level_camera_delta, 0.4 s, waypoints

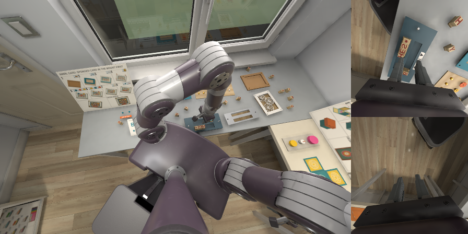R 451 688 -181, 0 100 0, -50 0 87, 32. L 175 707 260, 0 100 0, -35 0 93, 32. Base. Camera 815, 0 93 36, 100 0 0

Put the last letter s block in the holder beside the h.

R500500501500500500500 L406496581499424501500 B500500500
